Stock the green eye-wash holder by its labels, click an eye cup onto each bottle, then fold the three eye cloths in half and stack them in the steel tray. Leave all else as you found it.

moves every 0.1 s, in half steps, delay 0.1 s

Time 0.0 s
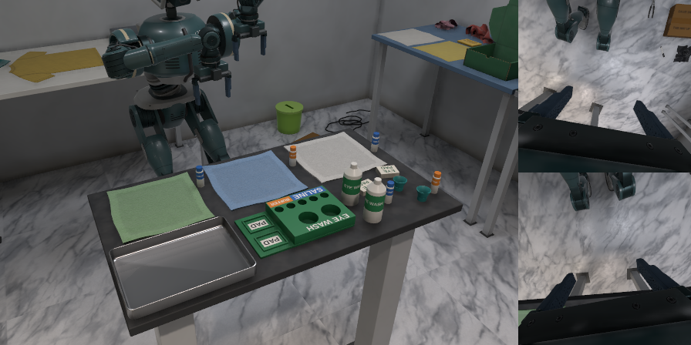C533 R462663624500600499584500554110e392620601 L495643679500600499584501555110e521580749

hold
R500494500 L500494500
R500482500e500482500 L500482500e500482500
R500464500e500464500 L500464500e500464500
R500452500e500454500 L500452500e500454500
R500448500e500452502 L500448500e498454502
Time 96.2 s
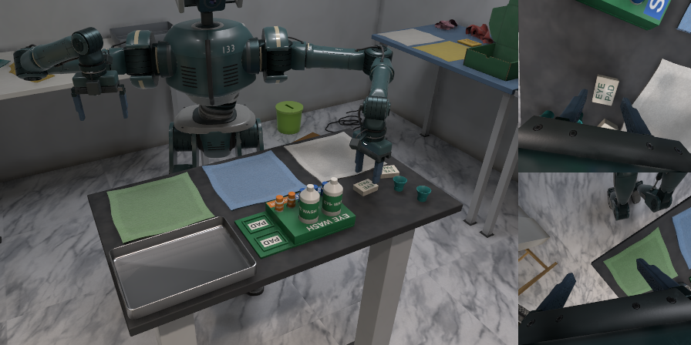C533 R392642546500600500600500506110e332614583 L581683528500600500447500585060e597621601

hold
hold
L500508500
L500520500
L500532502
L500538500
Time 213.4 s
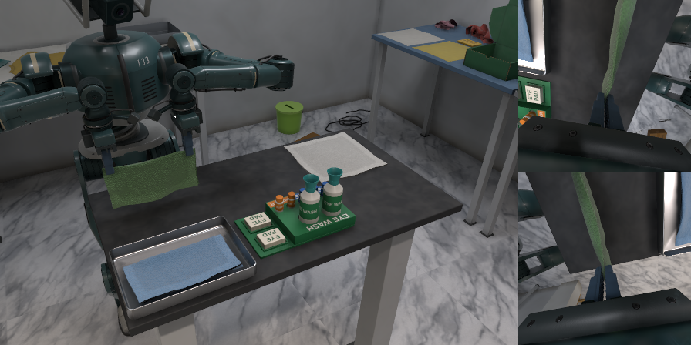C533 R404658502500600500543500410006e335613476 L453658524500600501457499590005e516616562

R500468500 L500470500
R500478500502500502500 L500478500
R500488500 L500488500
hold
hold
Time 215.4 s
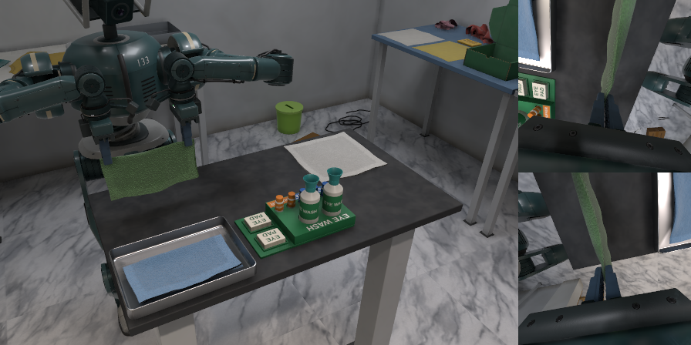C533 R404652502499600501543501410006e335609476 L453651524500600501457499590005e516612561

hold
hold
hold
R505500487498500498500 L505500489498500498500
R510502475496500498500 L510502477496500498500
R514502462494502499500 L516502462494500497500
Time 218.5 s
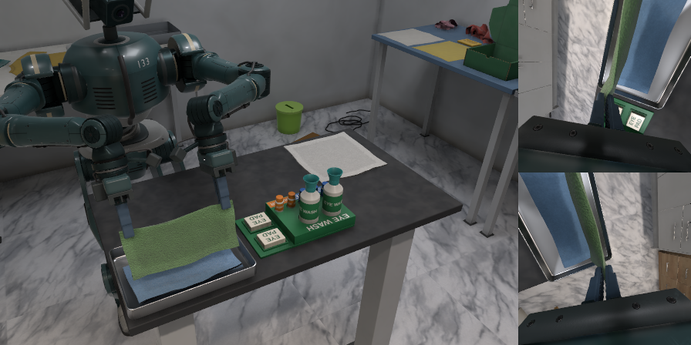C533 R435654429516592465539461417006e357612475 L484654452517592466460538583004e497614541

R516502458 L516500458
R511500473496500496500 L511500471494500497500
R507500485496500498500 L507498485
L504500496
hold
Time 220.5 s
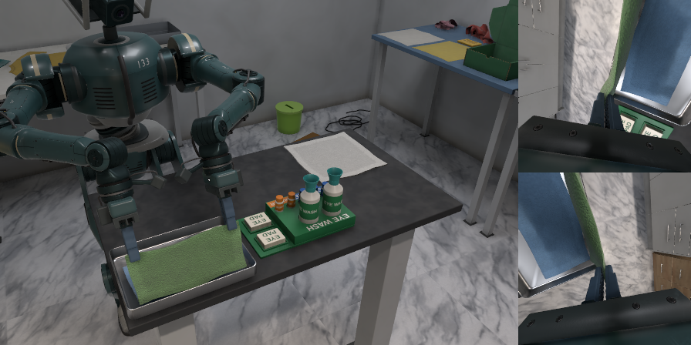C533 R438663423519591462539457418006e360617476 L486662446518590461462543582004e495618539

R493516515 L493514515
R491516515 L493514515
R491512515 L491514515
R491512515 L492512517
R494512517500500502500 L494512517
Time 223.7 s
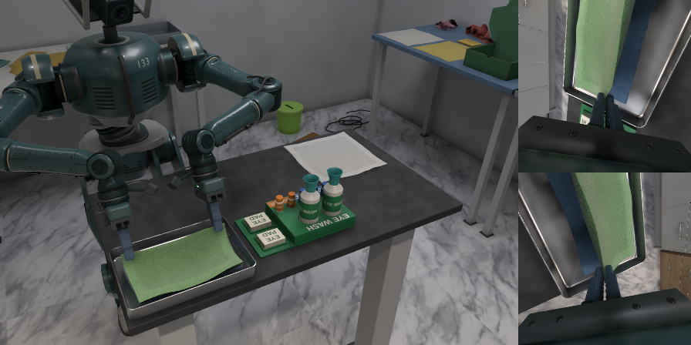C533 R427681444518591462539458418006e343625475 L476681467518591462461542582004e507627550

R495518513 L495518513e502502504
R495518511 L495518511
R495518511498502500500 L495518511
R495516509 L497516508
R497510506500500500500 L499510506
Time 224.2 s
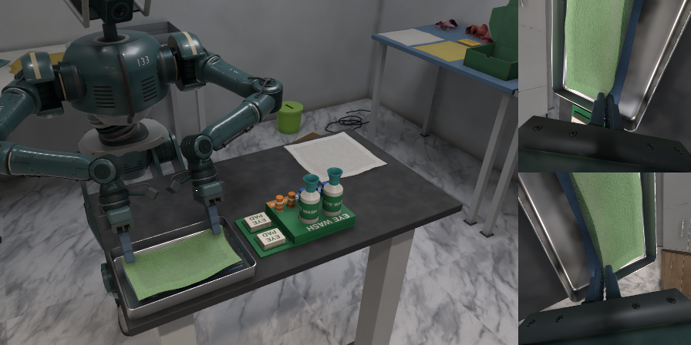C533 R426686447518590461538457418006e342626475 L474685470518591462461542582004e508628551

hold
hold
L500500500
hold
R500500500500500500516 L500500500500500500518
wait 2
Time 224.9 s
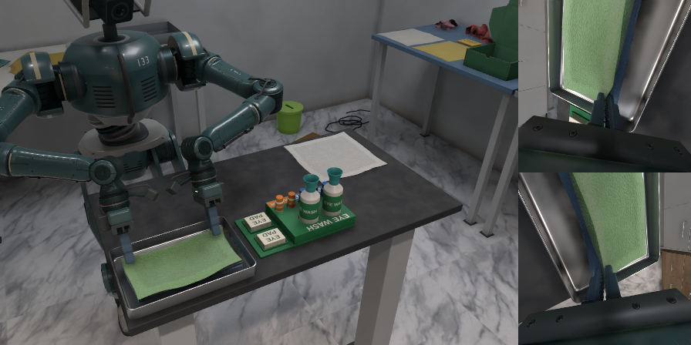C533 R426687447518591462538458418007e342626475 L474686470518591462461542582007e508629552

hold
hold
hold
R497490506 L497492506
R493480515 L491482515
R488470525 L488470525
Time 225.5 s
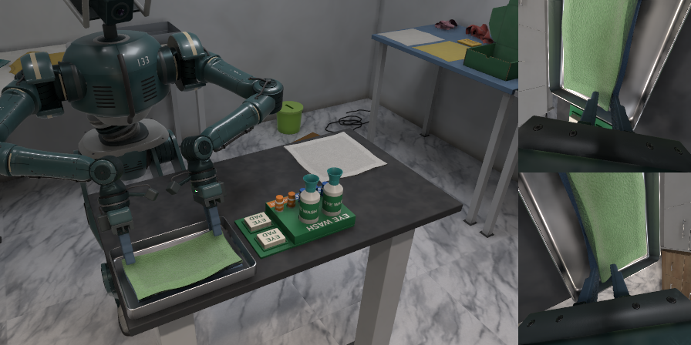C533 R425685448518591462538458418022e341626475 L474685471518591462461542582022e509628552

R485464534500500502500 L485464532502502500500
R483460536504500504500 L483460536506502499500
R482462538508498503500 L482462540508500503500
R482466540508500503500 L482466540509500505500
R482468542509500505524 L482468542508500503524
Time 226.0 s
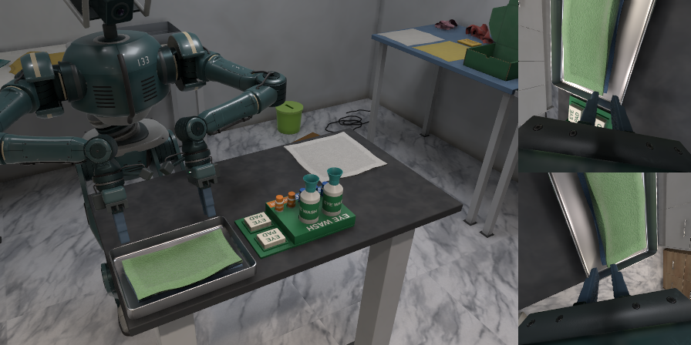C533 R422677457517592464540461417022e337622475 L470676480517592465461539583022e511624554

R480474548511500507500 L480474546511500505500
R479482550513500507500 L479482550513500505500
R479492554515500507500 L479492554515500505500
R479498556515500507500 L479498554515500507500
R479500556513500507500 L479502556515500507500
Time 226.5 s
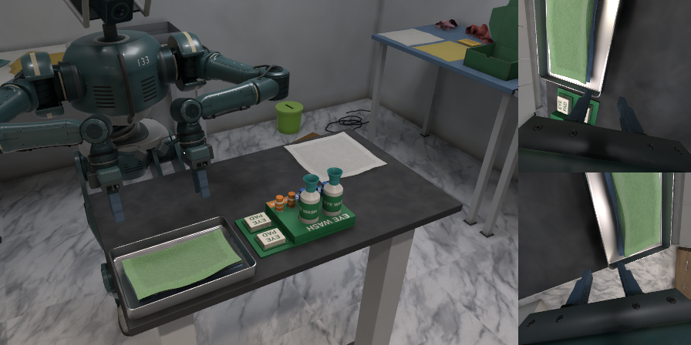C533 R416671470512596474541471414046e335619475 L464670493513596474460529587046e513621557

R479502556513500507500 L479502556515500507500
R479502556515500507500 L479500556515500507500
R479500556515500507500e498494500 L481500556515498507500e503504506
R481500556515500507500 L479500556515500507500e507496509
R479500556515500507500 L479500556515500507500
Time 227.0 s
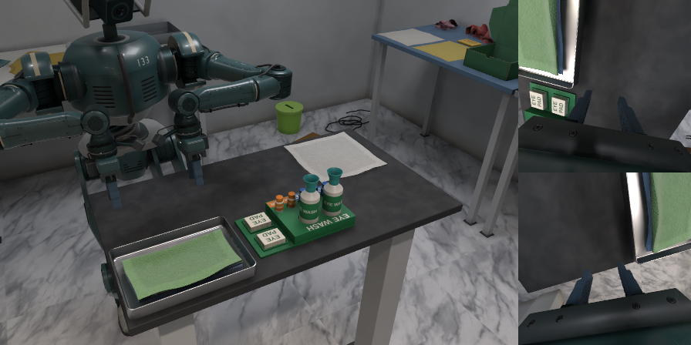C533 R410671485506599486542485411046e334618476 L459670508507599486458515589046e515622560

R479500556515500507500 L479500554513500507500
R481500554513500507500 L479502554513500507500
R484500544511500505500 L484500546513500505500
R489500531508500503500 L489500531508500503500
R494500517 L494500517504500502500
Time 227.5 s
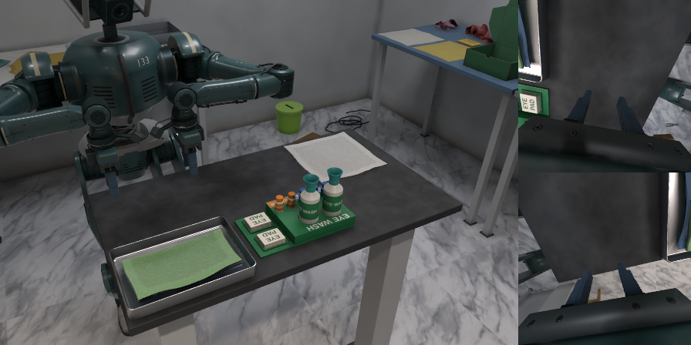C533 R405671499501600498543498410046e334619476 L453670522501600498458502591046e516622562

hold
hold
hold
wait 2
B500501500
B500503500
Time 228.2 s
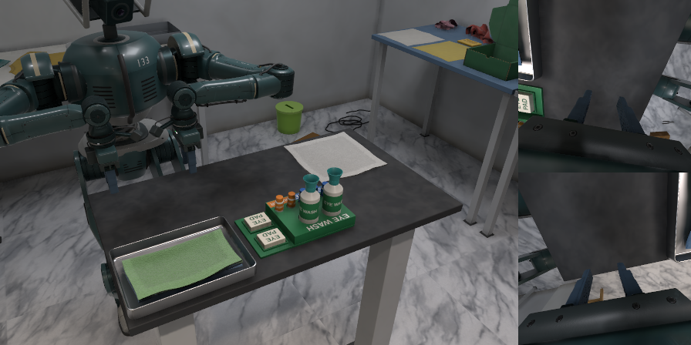C533 R404671501500600500543500410046e334619476 L453670524500600500458500591046e517622562

B500506500
B500509500
B500511500
B500513500
B500515500
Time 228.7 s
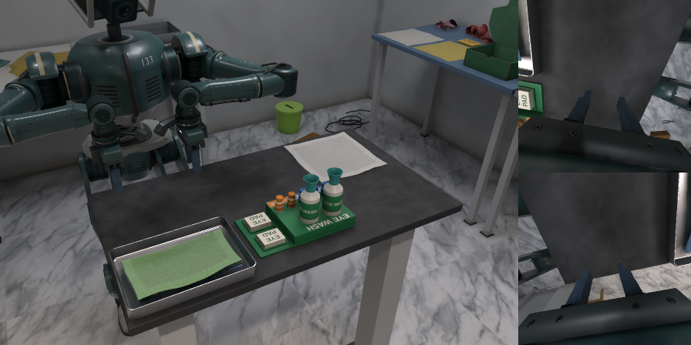C533 R408671503500600500543500410046e338619478 L456670526500600500458500591046e521622564

B500517500
B500519501
B500521501
B500523500
B500525500
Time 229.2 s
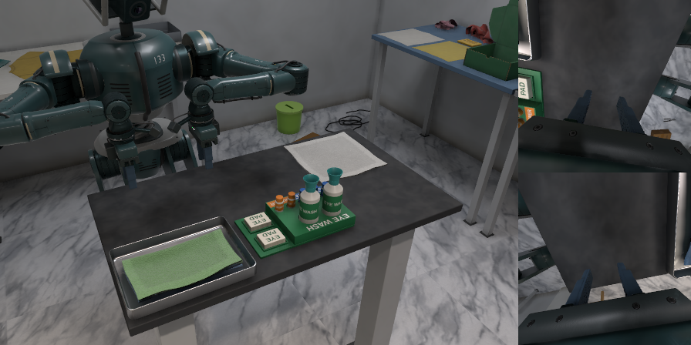C533 R416671507500600500543500410046e346619481 L464670530500600500457500590046e528622568

B500527500
B500529500
B500531500
B500532501
B500533501
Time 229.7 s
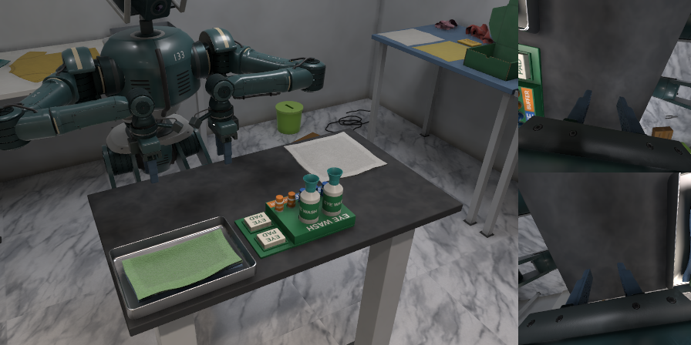C533 R430671514500600500543500410046e359619488 L478670537500600500457500590046e542622575

B500535500
B500536500
B500537500
B500538501
B500538501
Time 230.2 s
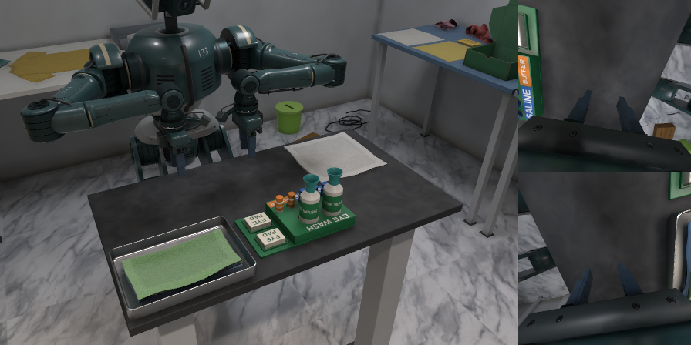C533 R447671522500600500543500410046e377619496 L495670545500600500457500590046e559622583

B500539500
B500540500
B500540500
B500540501
B500541501
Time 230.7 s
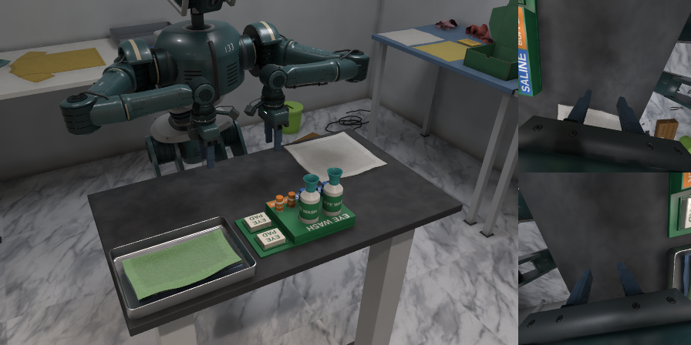C533 R468671532500600500543500410046e400619507 L516670556500600500457500590046e582622595

B500541501
B500540500
B500539500
B500539500
B500539501
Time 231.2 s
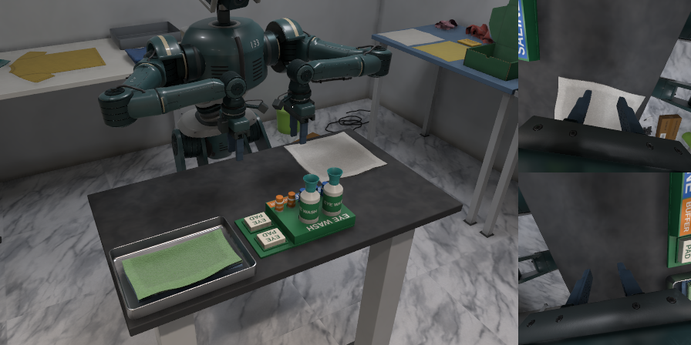C533 R486671541500600500543500410046e416619515 L534670565500600500457500590046e598622603

B500538501
B500537500
B500536500
B500536500
B500534501
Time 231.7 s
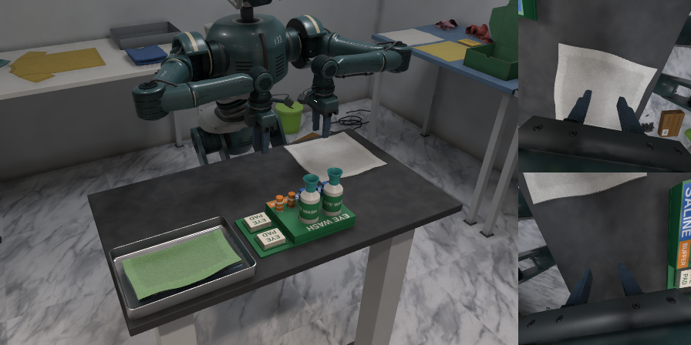C533 R505671550500600500543500410046e435619524 L553670574500600500457500590046e616622612

B500532501
B500531500
B500530500
B500528500
B500526500
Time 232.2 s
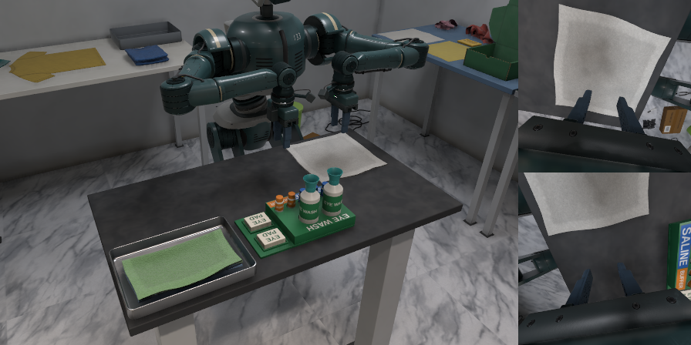C533 R521671558500600500544500410046e450619532 L569670582500600500457500590046e632622620

B500524500
B500522501
B500520501
B500518500
B500516500
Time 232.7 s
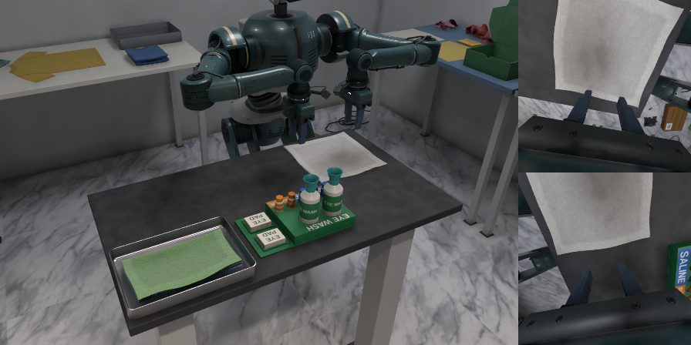C533 R532671564500600500544500410046e462619537 L580670588500600500456500590046e644622626

B500513500
B500511500
B500509500
B500507500
B500504500
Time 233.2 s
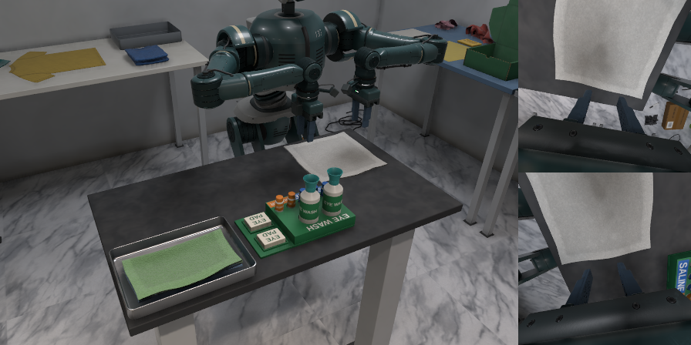C533 R538671567500600500544500410046e468619541 L586670591500600500457500590046e650622629

hold
hold
hold
hold
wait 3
R500510500 L500510500
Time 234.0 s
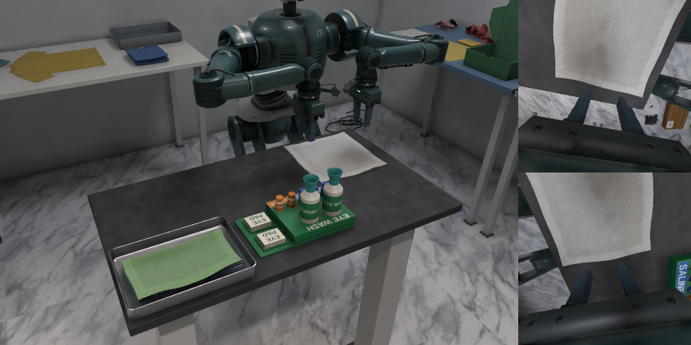C533 R539671568500600500544500410046e469619541 L587670591500600500457500590046e651622630

R500524500 L500524498
R500538500 L502538498
R500546498 L502546496
R500550498500502500500 L502550496
R500552500 L502550498500502500500
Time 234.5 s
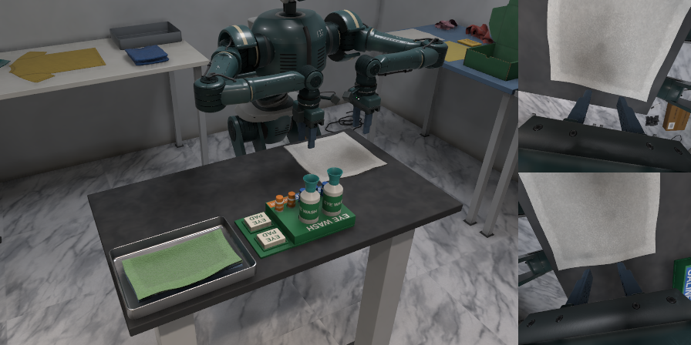C533 R539678567500600500544500410046e469623541 L587678590500600500456500590046e651626630

R500552500 L502550496
R500550500 L502550496
R500540500 L502540498
R500528500500502500500 L502528498
R500514500 L500514498
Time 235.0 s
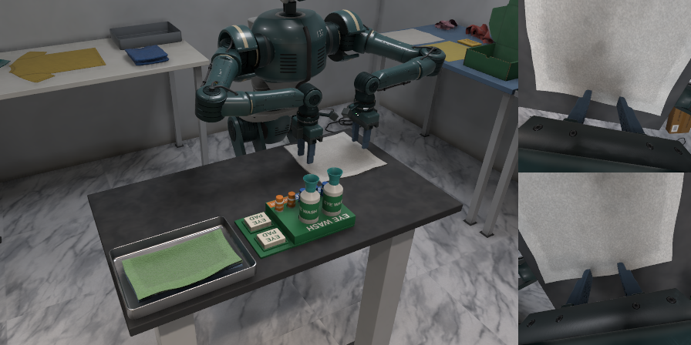C533 R539691567500600500543500410046e469630542 L588691590500600500457500590046e650632631

R500504498
L500500502
hold
hold
hold
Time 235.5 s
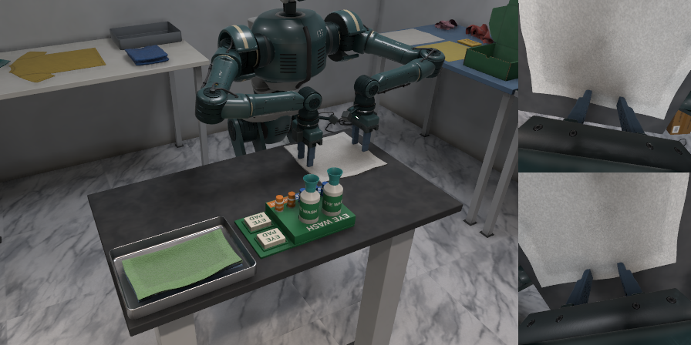C533 R539693567500600500542500409046e469631542 L588692589500600500457500590046e650633631

R500502500
L500504500
R500504502 L500506500
R500506502 L500506500
R500506500 L500506500
R500506500 L500506500
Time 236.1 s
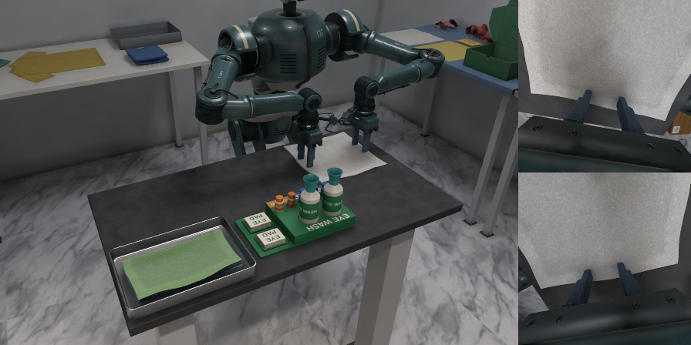C533 R539694568500600500542500409046e469631542 L588693589500600500457500590046e650634631

R500506500 L500506500
R500506500
L500506500
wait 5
R500504500500500500495 L500504500500502502494
hold
R500506500 L500506500500500500500
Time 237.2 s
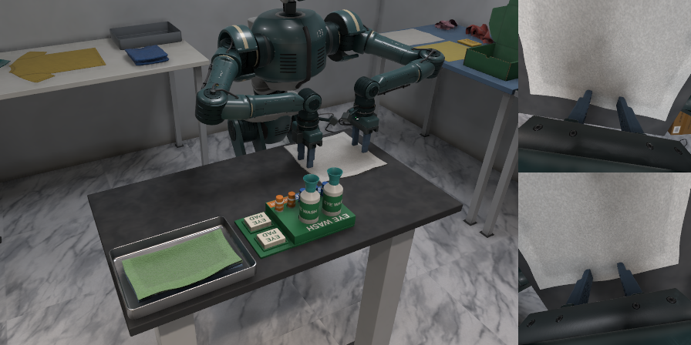C533 R539694567500600500542500409042e469631542 L588694590500600500458500591042e650634631

hold
R500504500502500500495 L500504500500500500495
hold
R498506500 L500506498
hold
R500506500500500502494 L500504498500500500495
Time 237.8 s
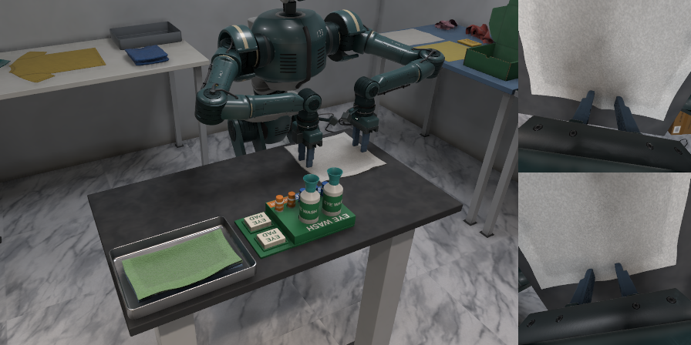C533 R539694567500600500542500409037e469631542 L588694590500600500458500591037e650634631

hold
hold
hold
R498506500500500500495 L500506500500498500494
hold
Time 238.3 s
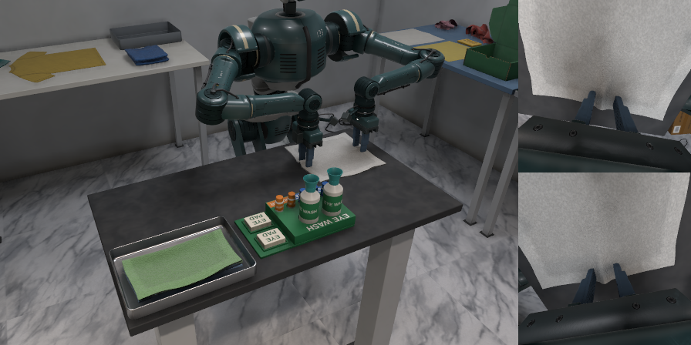C533 R539694567500600500542500409032e469631542 L588694590500600500458500591033e650634631

L502506500500500500500
hold
R498506500502500500495 L502504500500500500495
hold
L500506500
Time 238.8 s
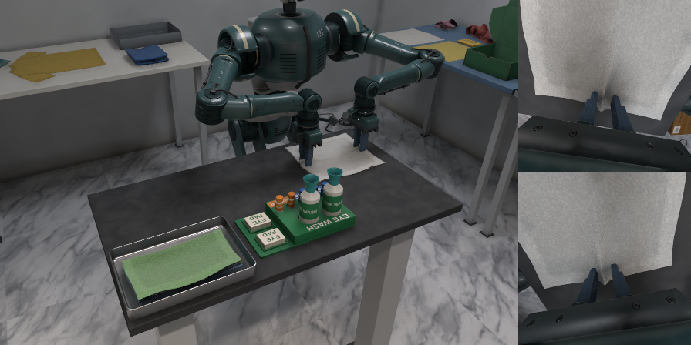C533 R539694567500600500542500409024e469631542 L588694590500600500458500591024e650634631

R498506500500500502500
R498506500500500502494 L500506500500500500495
hold
hold
hold
R500506500500500500495 L502504498500500500494
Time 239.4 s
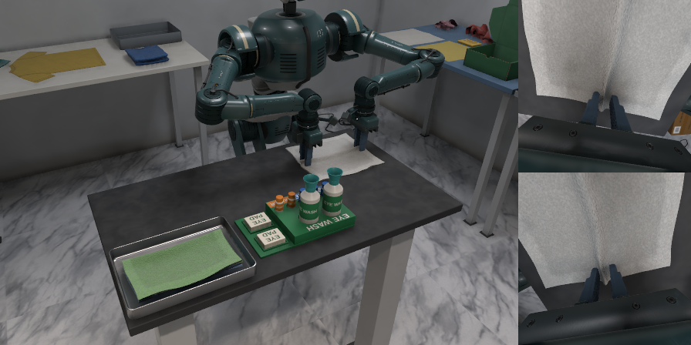C533 R539694567500600500542500409019e469631542 L588694590500600500458500591020e650634631

hold
L502506500
hold
R498506502502500502495 L502506500500498500495
hold
hold
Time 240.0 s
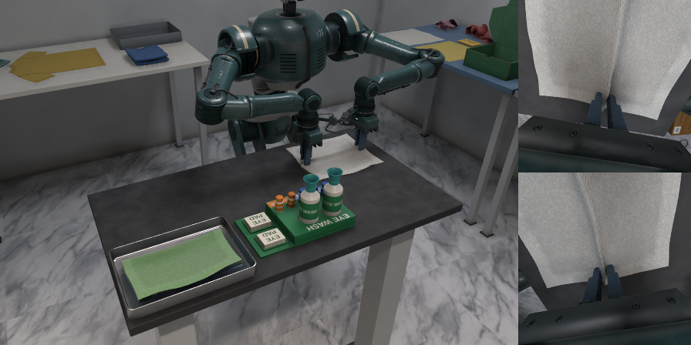C533 R539694567500600500542500409011e469631542 L588694589500600500458500591011e650634631

R500506500500500500500
R500506500500500500495 L502506500500500500495
R500506500500500500495 L502506500500500500495
hold
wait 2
R500506500500500500490 L500506500502500500490
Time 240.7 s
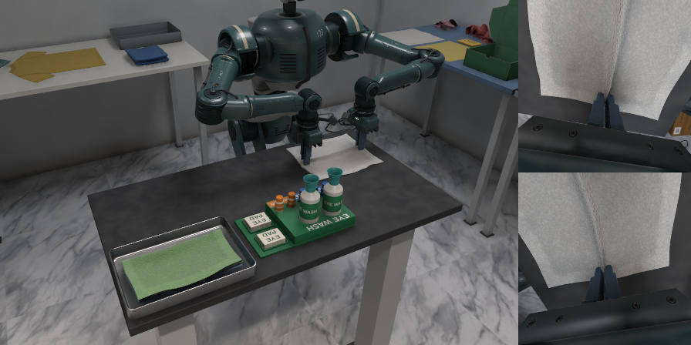C533 R539694567500600500542500409006e469632542 L588694589499600499458500591006e650634632

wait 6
R500504500
hold
hold
R500496500 L500496502
R500486500 L500486502
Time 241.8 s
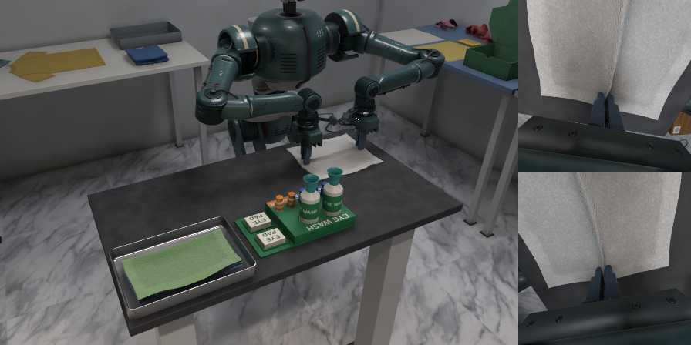C533 R539694568500600499542499409004e469631542 L588694589500600500458500591005e650634631

R500474498 L500474502
R500462498 L500464500
R500458500 L500460500
R500460500 L500460500
R500460500502498502500 L500460500
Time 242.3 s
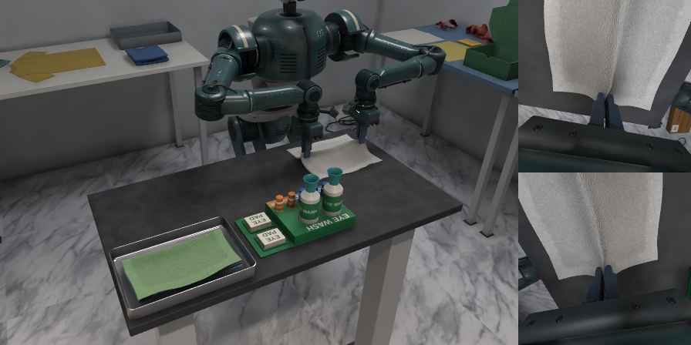C533 R539687567500600499542499409004e469628542 L588686590499600500458500591005e651631631

R500460500 L500458500500500498500
R500460500 L500458502
R500460500 L500460502
R500458500 L500460500
R500458500 L500460500500498500500
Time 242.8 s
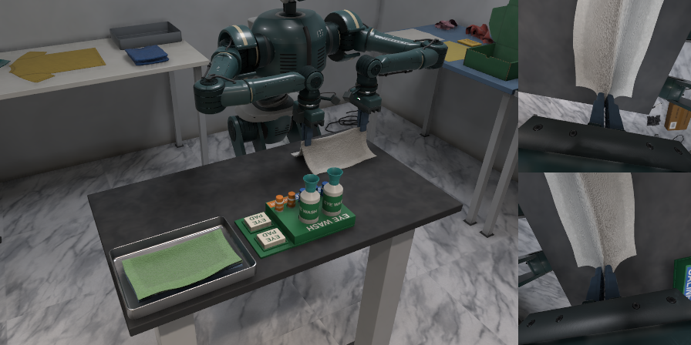C533 R539676567500600500543500410004e469623541 L588675590500600500458500591005e651625630

R500460500 L500460500
R500460500 L500460502
R500460500 L500460500
R500460500 L500460500
R500460498 L500460500
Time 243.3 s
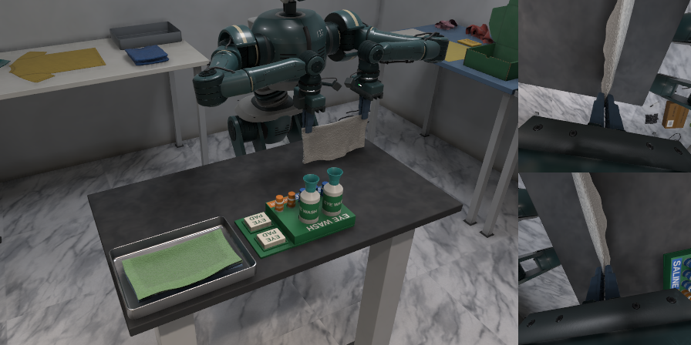C533 R539664567500600500543500410004e470617541 L588664590500600500457500590005e651620629

R500460498502500500500e500476502 L500460502
R500460500e498474502 L500460502e498468500
R498460500 L502460500e498458504
R498468500 L502468500e498466504
R500478500 L500478500e498472504
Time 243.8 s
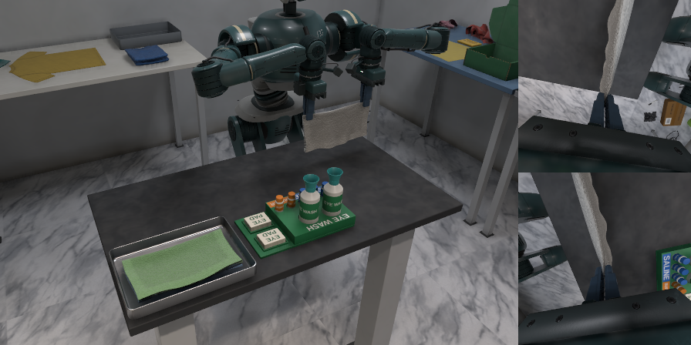C533 R539653567500600501543501410004e470611542 L588653590500600500457500590005e650612629

R500488500 L500488500e498482502
Le498498498
hold
hold
hold
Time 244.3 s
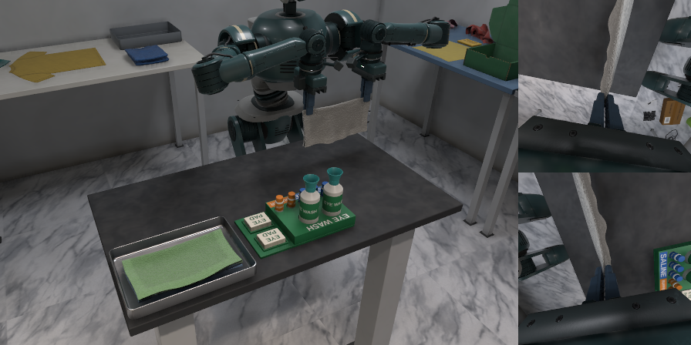C533 R539650567500600501543501410004e470609542 L588650590500600500457500590005e650609630

hold
hold
B500497500
R500500500 B500494500
B500492500
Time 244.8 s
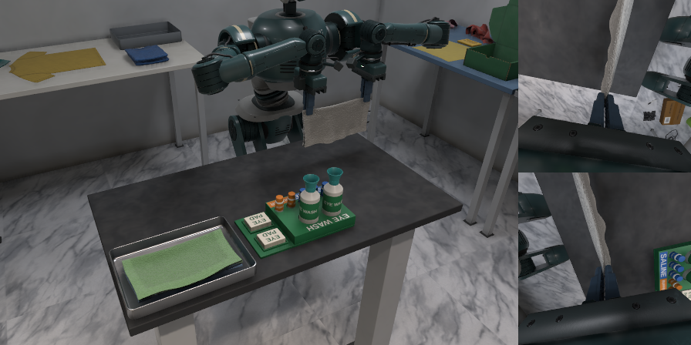C533 R539650567500600501543501410004e470609541 L588650590500600500457500590005e649609630

B500490500
B500488499
B500485499
B500483499
B500481500
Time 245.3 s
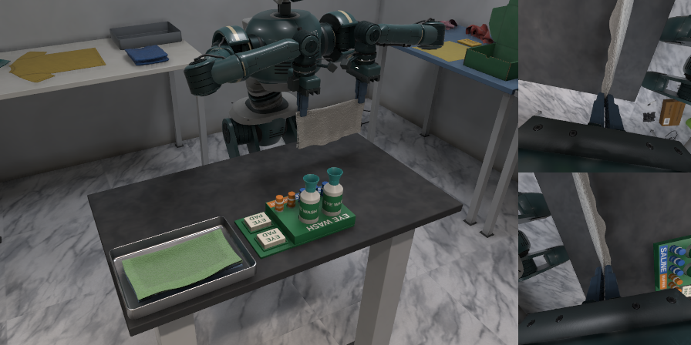C533 R534650564500600501542501409004e464609539 L582650587500600500457500590005e644609627

B500479500
B500477500
B500475499
B500473499
B500471499
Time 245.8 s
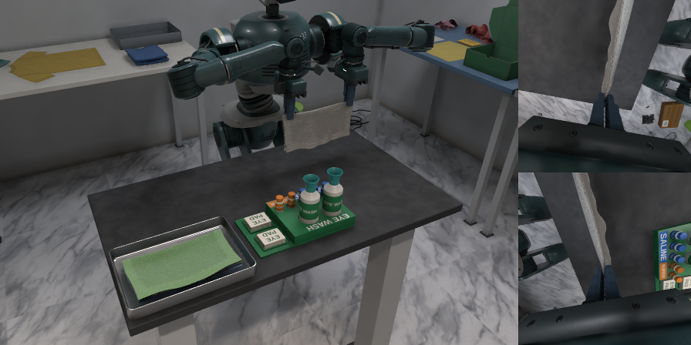C533 R523650559500600501542501409004e453609534 L571650582500600500458500591005e634609621

B500470499
B500468499
B500467499
B500466499
B500465499
